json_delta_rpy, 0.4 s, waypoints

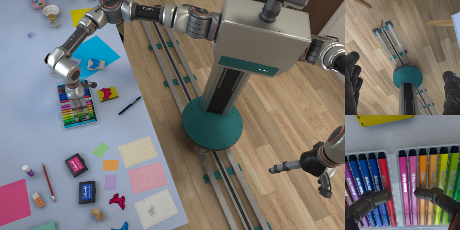R 380 -725 13, -2 -1 -100, 87 50 -2, 32, tips 0 -25 130, 23 103 129, 0 25 131, -23 101 130. L 661 130 368, 0 0 -100, 0 -100 0, 126, tips 0 76 145, 23 -74 147, 0 -74 147, -23 -74 147. Base. Camera 1004 -279 1115, -52 0 -86, -19 98 11

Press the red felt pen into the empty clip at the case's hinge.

{"right": {"position": {"x": 2.8, "y": 2.7, "z": 18.0}, "rotation": {"roll": 0.1, "pitch": 0.1, "yaw": 0.0}, "grip": 0.78, "thumb": {"thumb_x": 0.0, "thumb_y": -47.3, "thumb_z": 12.1}, "index": {"index_x": 0.0, "index_y": -0.3, "index_z": 0.3}, "middle": {"middle_x": 0.0, "middle_y": 20.3, "middle_z": 14.4}, "ring": {"ring_x": 0.0, "ring_y": 2.1, "ring_z": -2.1}}, "left": {"position": {"x": 0.1, "y": -1.0, "z": 0.2}, "rotation": {"roll": 0.1, "pitch": 0.0, "yaw": 0.0}}, "base": {"forward": 0.0, "left": 0.1, "turn_left": 0.0}}
